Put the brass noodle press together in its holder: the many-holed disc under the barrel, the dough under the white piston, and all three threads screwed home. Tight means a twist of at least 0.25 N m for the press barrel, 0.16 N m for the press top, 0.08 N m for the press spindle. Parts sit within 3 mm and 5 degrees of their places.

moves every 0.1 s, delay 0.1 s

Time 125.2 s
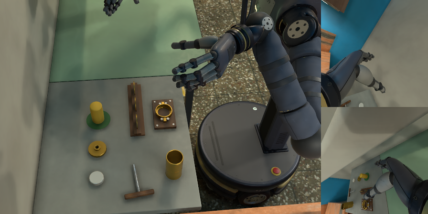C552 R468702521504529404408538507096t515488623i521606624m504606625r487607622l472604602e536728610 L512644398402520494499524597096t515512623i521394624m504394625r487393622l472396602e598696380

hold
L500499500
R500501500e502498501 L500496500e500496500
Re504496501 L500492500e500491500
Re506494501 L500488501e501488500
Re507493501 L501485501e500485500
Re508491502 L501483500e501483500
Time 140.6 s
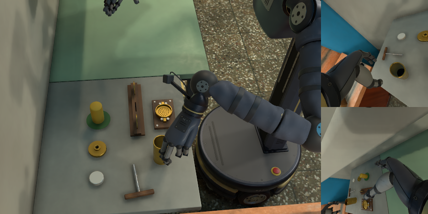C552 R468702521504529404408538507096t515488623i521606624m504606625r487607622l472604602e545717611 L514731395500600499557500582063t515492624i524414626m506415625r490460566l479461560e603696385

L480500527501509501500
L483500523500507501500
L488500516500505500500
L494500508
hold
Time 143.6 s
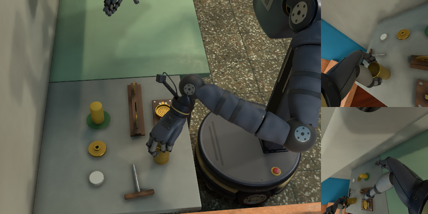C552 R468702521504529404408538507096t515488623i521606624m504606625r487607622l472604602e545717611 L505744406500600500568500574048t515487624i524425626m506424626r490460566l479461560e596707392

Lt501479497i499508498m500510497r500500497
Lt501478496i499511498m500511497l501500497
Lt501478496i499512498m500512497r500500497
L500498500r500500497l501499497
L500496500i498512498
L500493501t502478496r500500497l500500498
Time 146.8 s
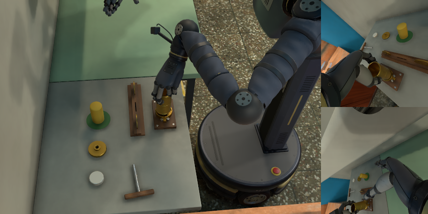C552 R468702521504529404408538507096t515488623i521606624m504606625r487607622l472604602e545717611 L507736450500600500550499587044t516484625i524425625m506425625r490457556l478458551e558690401

L500502500e499494498
L501501500500501500500e499493498
L501500500500508500500e502489495
L500499500500517500500
L500499500500527500500
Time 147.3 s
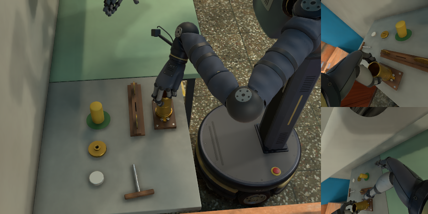C552 R468702521504529404408538507096t515488623i521606624m504606625r487607622l472604602e545717611 L507738450501600501554499584044t516484625i524425625m506425625r490457556l478458551e558686400

L500500500500537500500
L501500500500545500500t500477495i499511498r500499500
L500500500501549500500
L500500500501551500500
L500501501501550500500
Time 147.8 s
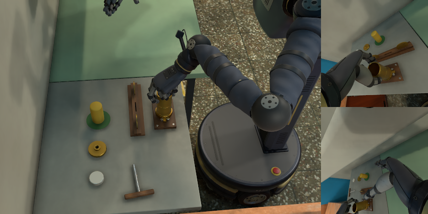C552 R468702521504529404408538507096t515488623i521606624m504606625r487607622l472604602e545717611 L506738450502600500596498527044t516484625i524425625m506426625r490457556l478458551e573680389

L500501501501545500500e520482489
L501501500501539500500e508475494
L501501500501536500500e501479498
L501501500500534500500e497485500
L501501500500533500500
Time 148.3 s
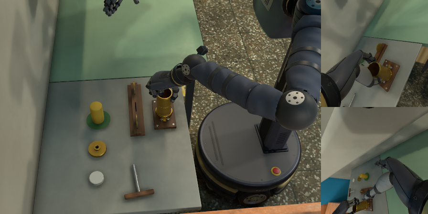C552 R468702521504529404408538507096t515488623i521606624m504606625r487607622l472604602e545717611 L507738450501600499582498442044t515484624i524425625m506425625r490457556l478458551e581668384

L500501499500533499500
L500501499500535499500
L500501500501537500500
L501500500501540500500
L501501500500546500500e471507515
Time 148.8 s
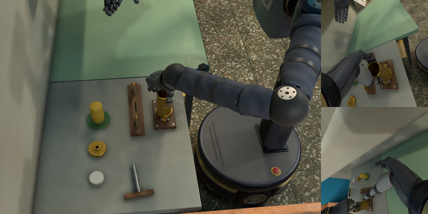C552 R468702521504529404408538507096t515488623i521606624m504606625r487607622l472604602e545717611 L507738451500600499536498407044t515484624i524425625m506425625r490457556l478458551e576669386

L500501500499551500500
L501500500499552500500
L501501500500551500500e464503526
L500501500500551499500
L500500500499552500500e468499529
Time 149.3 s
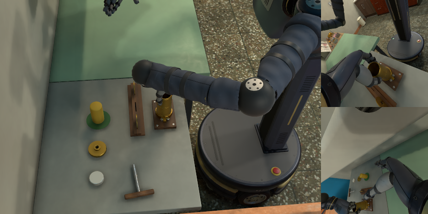C552 R468702521504529404408538507096t515488623i521606624m504606625r487607622l472604602e545717611 L507739451498600500446499416044t515484624i524425625m506425625r490457556l478458551e558673397

L501500500499552500500
L501500500498544500500e477496524
L500500500498523500500
L500500500499507500500
hold
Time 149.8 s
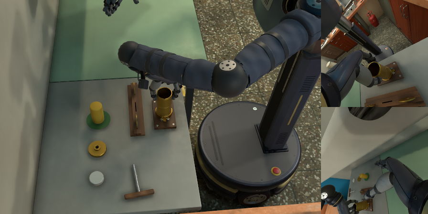C552 R468702521504529404408538507096t515488623i521606624m504606625r487607622l472604602e545717611 L507739451499600500402499479044t515484624i524425625m506425625r490457556l478458551e546672409

hold
hold
Lt501481496i499509498m500509498
L500501499500499500500t500492499i499504499m500504499
L500501499500498500500t500501500i500499500m500499500
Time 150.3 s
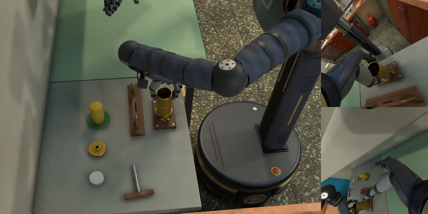C552 R468702521504529404408538507096t515488623i521606624m504606625r487607622l472604602e545717611 L507739450499600500402499479045t515484624i524425625m506425625r490457556l478458551e546672409

L500501500500494501500t500502500i500498500m500498500
L500501500499475501500t500503500i500497500m500497500
L500500500499454500500t501504500i500496500m500496500e522502477
L500499500500444500500t501504500i500495500m500495500r500502504l500501503
L501499500501442501500t500502500r500501503e537498467
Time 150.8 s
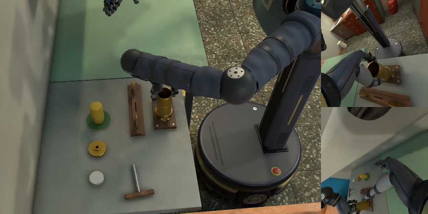C552 R468702521504529404408538507096t515488623i521606624m504606625r487607622l472604602e545717611 L507739451499600498423498436053t515489624i524421625m506421625r490457556l478458551e550673404

L501499500500442501500t500499500i499498500r500502507l501502506
L499498501500443501500t500499500r500500504l501501503
L499499501501447502500r500500504l500500503e538493477
L500499500501451502500r500500502l500500502e532485482
L500499500501457501500r500500502
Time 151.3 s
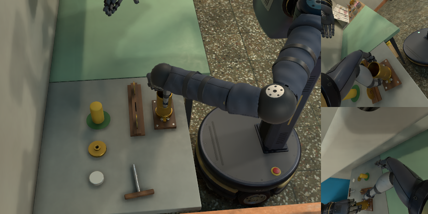C552 R468701521504529404408538507096t515488623i521606624m504606625r487607622l472604602e544717611 L507739450500600496518497402056t515489624i523418625m506418625r490459563l478460557e571671388

L500499501501464501500
L500500501500468501500r500500501l501500501
L500500500500470501500r500501501
L501500500501470501500e506495498
L501500500501468501500r500501501l500501501
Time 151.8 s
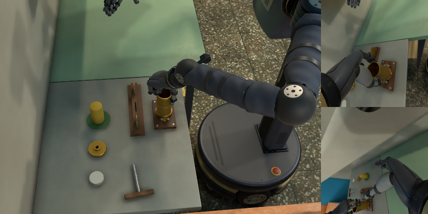C552 R468701521504529404408538507096t515488623i521606624m504606625r487607622l472604602e545717611 L507739451500600498578498438056t515489624i523418625m506418625r490459565l479460559e580665384

L500499500500468500500
L499500500500466500500
L498500500500461501500
L499500500500456501500e477508510
L500500500500451501500
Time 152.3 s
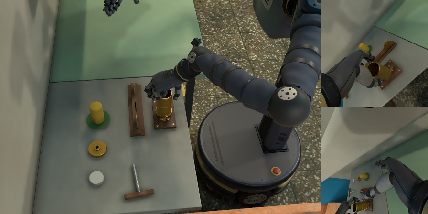C552 R468702521504529404408538507096t515488623i521606624m504606625r487607622l472604602e545717611 L507739450501600499600499495056t515489624i523418625m506418625r490460566l478461560e577669385

L500500500500446501500
L500500500500443500500e455514530
L500500500500443500500
L500500500499458500500
L501500500499481499500
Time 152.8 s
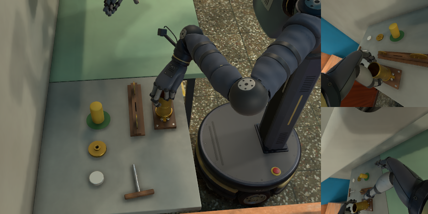C552 R468702521504529404408538507096t515488623i521606624m504606625r487607622l472604602e545717611 L506738450499600500553500585056t515489624i523418625m506418625r490460566l478461560e555677400

Le495497504
hold
hold
L500501501
hold
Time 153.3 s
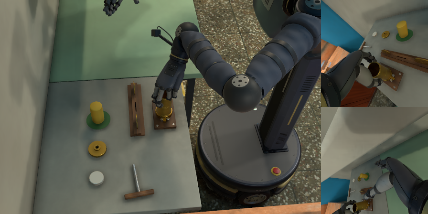C552 R468702521504529404408538507096t515488623i521606624m504606625r487607622l472604602e545717611 L507738450500600500550500587056t515489624i523418625m506418625r490460566l478461560e554676401

Lt500495500i500505500m500505500
hold
L500500500500501500500t500495500i500505500m500505500
Lt500496500i500505500m500505500
L500500500500501500500t500501500i501500500m500505500
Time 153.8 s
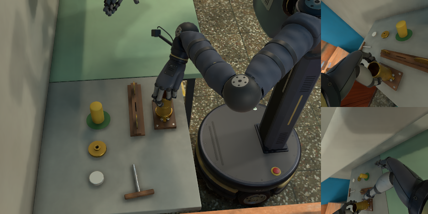C552 R468702521504529404408538507096t515488623i521606624m504606625r487607622l472604602e545717611 L507739450500600500551500586048t515485624i523422625m506423625r490460566l478461560e554676401

L500500500500502500500t500495499i500502500m500502499
L501500500500507500500t501486498i499505499m500505498r500500497l501499498
L500500500500527500500t501477496i499510498m500509497
L500500500500548500500r500500497l501499497
L501500500501556500500t501478496i499511499m500511498r500500497e544485468
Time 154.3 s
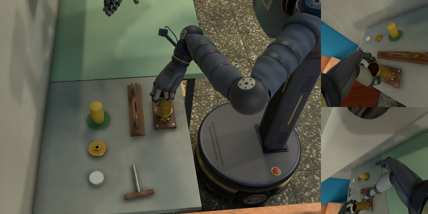C552 R468702521504528404408538507096t515488623i521606624m504606625r487607622l472604602e545717611 L507739450500600500574500568045t516483624i524424625m506424625r490460563l479460558e557675398

L500499499501556500500l500500498
L500499500500552500500r500500497l500500498
L500500500500547500500t500478496i499511498m500511497l500500498e528484486
L501500500501541500500r500499497l500499498
L501500500501534500500
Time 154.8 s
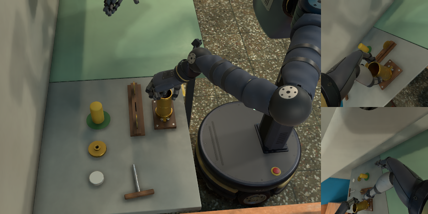C552 R468702521504529404408538507096t515488623i521606624m504606625r487607622l472604602e545717611 L507739450500600499595499470044t516483624i524424625m506424625r490460559l479460554e579666384

L500500500501531500500t499479495r500499498l500499498
L500500499501530500500
L500500499501529500500
L500500499500529500500r500499499l500499498
Re500499500 L500500499500529500500e489498504
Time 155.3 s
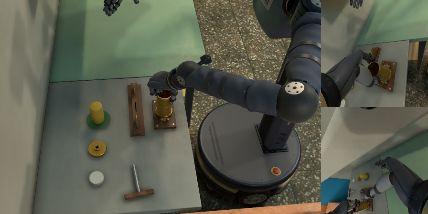C552 R468702521504529404408538507096t515488623i521606624m504606625r487607622l472604602e545717611 L507739450500600500564500423044t515483624i524424625m506424625r490459557l478459552e579664384

L500500500500530500500
L500500500500535500500r499499499
L500500500500542499500
L500500500500547499500e468507517
L500500500500552500500
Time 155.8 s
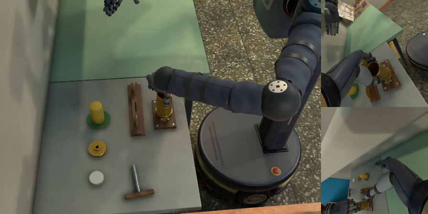C552 R468702521504529404408538507096t515488623i521606624m504606625r487607622l472604602e545717611 L507739450500600500507500400044t515483624i524424625m506424625r490457556l478458550e572667388

L500500500499556500500
L500499501499558500500e458502533
L500500501500558500500
L500500500499558500500e466497534
L500499500499550500500
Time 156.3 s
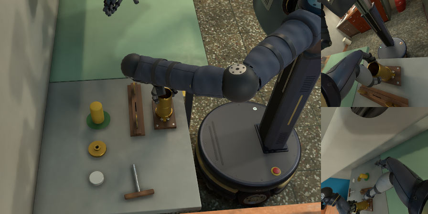C552 R468702521504529404408538507096t515488623i521606624m504606625r487607622l472604602e545717611 L507739450500600501416501446044t515483624i524424625m506425625r489457556l478458550e551669403

L500499501499529500500
R501499500
L500499499
L500499499499500500500
Lt500486498i499507499m500507498
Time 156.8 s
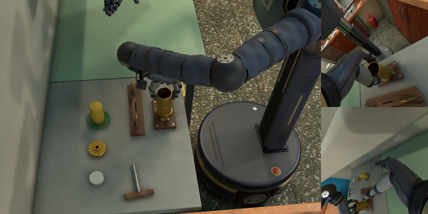C552 R468701521504529404408538507096t515488623i521606624m504606625r487607622l472604602e545717611 L507739450500600501402500480044t515483624i524424625m506424625r489457556l478458550e544668410

Lt500497500i500502500m500502500
L500499500500499500500t500501500i500499500m500499500
L500499500500498500500t500502500i500498500m500498500
L500500500500491500500t500503500i500497500m500497500
L500500500500470501500t500505500i500495500m500495500r500500501l500500501e512499485
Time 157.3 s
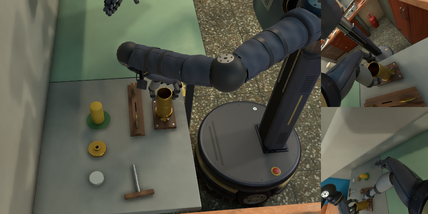C552 R468702521504529404408538507096t515488623i521606624m504606625r487607622l472604602e545717611 L507739450500600500403500476049t515486624i524422626m506422626r489457556l478458550e544668410

L500500499500451501500t500503500r500500503l500502504
L501500498500444500500r500501503l501503504
L501500499500442500500i499499500r500502506l501501503e537500467
L500500500500442500500m501500500r500501504l501502503
L501500501501443500500r500500504l501502503e542494471
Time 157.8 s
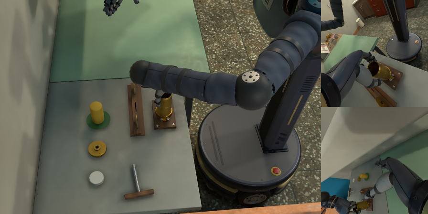C552 R468701521504529404408538507096t515488623i521606624m504606625r487607622l472604602e545717611 L506739450500600499462499407057t514489624i524418626m506418626r490459561l478460555e558668397

L501500500501446501500r500500502l501501503
Re499500501 L501499500500449501500r500500502e533486482
L501499500501458501500r500500502
L500499501501467501500l500500501e513486495
L500500501500471500500r500501501
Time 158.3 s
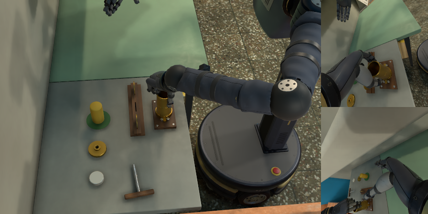C552 R468701521504529404408538507096t515488623i521606624m504606625r487607622l472604602e545717611 L507739450500600500551500414057t514489624i523418626m507418626r490459565l479462558e576663385

L501500501500472500500r500501501l500499501e509497496
L501500500500472500500
L501500500500472500500
L500500500500471500500
L499500500500470501500
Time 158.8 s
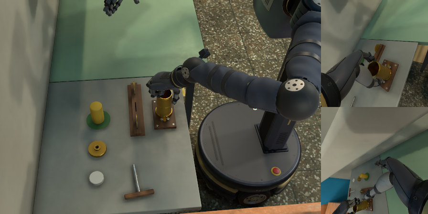C552 R468701521504529404408538507096t515488623i521606624m504606625r487607622l472604602e545717611 L507739450501600500588499452057t514489624i523418626m507418626r490460566l479461559e579661384

L499500500500465501500
L499499501500458500500
L499499501500453500500e468510516
L499500500499448500500
L500501500499444500500e453511530
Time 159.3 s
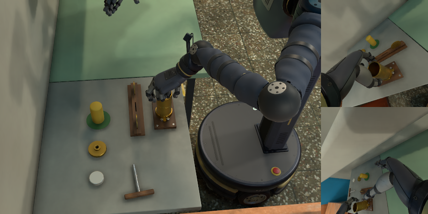C552 R468701521504529404408538507096t515488623i521606624m504606625r487607622l472604602e545717611 L507739450500600501593500537057t514489624i523418626m507418626r490460566l479461559e567669390

L500501501500442500500
L500500501499451499500e463511531
L501500500499474498500
L501500500
hold
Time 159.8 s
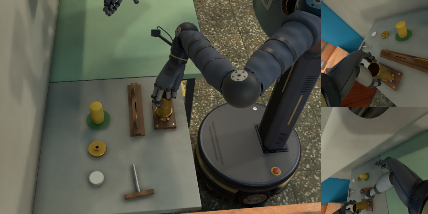C552 R468702521504529404408538507096t515488623i521606624m504606625r487607622l472604602e545717611 L507739450500600500550500587057t514489624i523418626m507418626r490460566l479461559e553673401

hold
Lt501495500i500505500m500506500
L500500500500501500500
L500500500t500495500i500505500m500506500
L500500500500501500500t500501500i500505500m500506500
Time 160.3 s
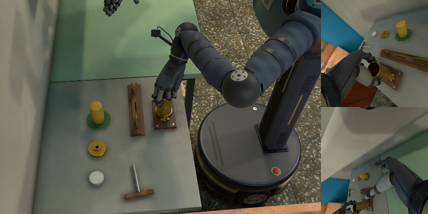C552 R468702521504529404408538507096t515488623i521606624m504606625r487607622l472604602e545717611 L507739450500600500551500586049t515486624i523422626m507423626r490460566l479461559e553673401

L500500500500502500500t500501500i500505500m500501500
L500500500500506500500t500496500i500502500m500502499
L501500500500525500500t501486498i500504499m500505498r500499498l500500498
L501500501500546500500t501478496i499508498m499509497r500500497l501500497e532486472
L501500500500556500500t501478496i499509498m499511497
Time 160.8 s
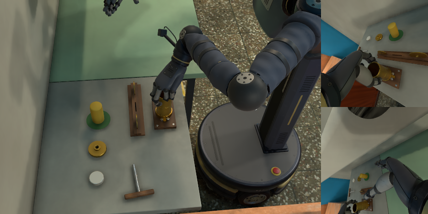C552 R468702521504528404408538507096t515488623i521606624m504606625r487607622l472604602e545717611 L507739451501600500579500561045t516484624i524424625m506424625r490460564l478461558e560670395

L501499499500557500500t500478496i499511498m500513497r500500497l501499497
L501499499501552500500r500500497e541490478
Re500499501 L500500500501547501500l500500498e531485485
L501500500501541501500r500500497l500500498
L501499499501534500500
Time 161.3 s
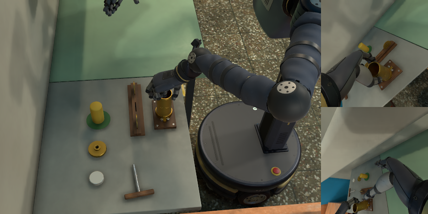C552 R468702521504529404408538507096t515488623i521606624m504606625r487607622l472604602e545717612 L507739451500600499598500478044t516483624i524424625m506425625r490460561l479460554e576665385

L500500499501529500500r500499497l500499498
L500500499501528500500
L500500499500527500500
L500500499500526500500t499478495r500499498l500499499
L500499499500527499500
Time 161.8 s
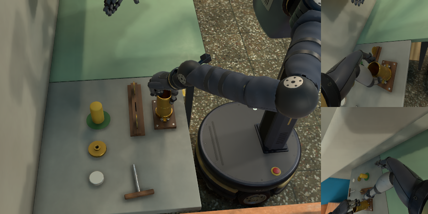C552 R468702521504529404408538507096t515488623i521606624m504606625r487607622l472604602e545717612 L507739450500600499568500427044t516483624i524424625m506424626r490459557l478459552e578660385

L500499499500527499500
L500499500501528500500r500498499
L500499500501534500500
L500499501500541500500
L499500501500548500500
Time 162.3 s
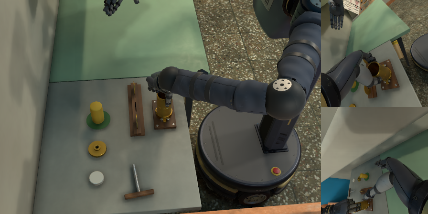C552 R468701521504529404408538507096t515488623i521606624m504606625r487607622l472604602e545717612 L507739450500600500521500402044t515483624i524425625m506424626r490457556l478458551e573664387

L499499501500553500500e460507525
Re500502498 L500499501500556500500
L500499501500558500500e459502533
L500499500499558500500
L499499500499558500500e466496535
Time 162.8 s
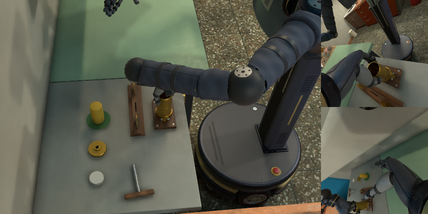C552 R468702521504529404408538507096t515488623i521606624m504606625r487607622l472604602e544717611 L507739450500600501419500441044t515484624i524425625m506425626r490457556l478458551e550668403

L499499501499547500500
L500499500499523500500
L500499499499506500500
hold
hold
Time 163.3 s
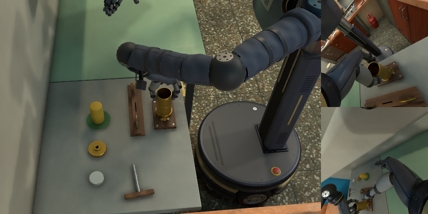C552 R468702521504529404408538507096t515488623i521606624m504606625r487607622l472604602e544717611 L507739450501600501402501480044t515484624i524425625m506424626r490457556l478458551e544668410

hold
hold
L500498500
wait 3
Lt501488498i499506499m500507498
L500498500500499501500t500499500i500501500m500501500
Lt500501500i500499500m500499500
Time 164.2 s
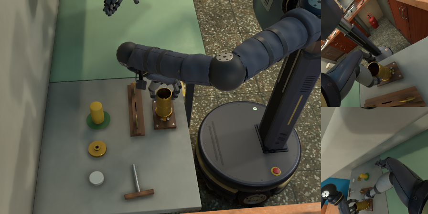C552 R468702521504529404408538507096t515488623i521606624m504606625r487607622l472604602e544717611 L507739450501600500402501479044t515484624i524425625m506424626r490457556l478458551e544668410

L500499500500495500500t500502500i500497500m500497500
L500499500500475500500t500503500i500496500m500496500
L500500500500453500500t500505500i500495500m500495500r500501502l500501501e522501475
L501501498500444500500t500503500r500502504l501502503
L501500498500442500500m500498499r500503505l501503504e537499466
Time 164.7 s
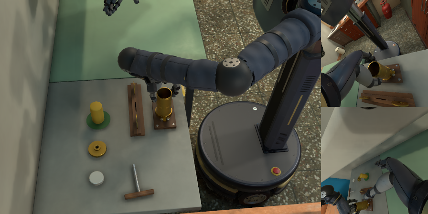C552 R468702521504528404408538507096t515488623i521606624m504606625r487607622l472604602e545717611 L506739451500600500423500436055t515489624i524419625m506418626r490457557l478459552e553668401

L501500500500442500500r500501506l501501505
L501500501501443500500e542494470
L501500501501447501500t500499500i499500500r500500503l500500503
L501500500500451501500r500500502
L501500500501458500500r500500502l500500502e525486488
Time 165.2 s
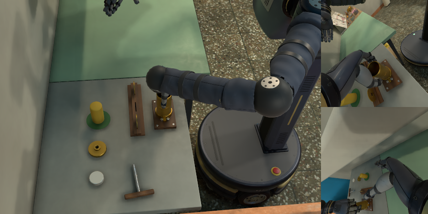C552 R468702521504529404408538507096t515488623i521606624m504606625r487607622l472604602e544717611 L506739450500600499518499402057t515489624i524418625m506417625r490459564l479461558e573665387

L501500500501466500500
L501500501500471501500
L501500501500473500500
L500499501500473500500r500501501e507500497
L500500500500472500500
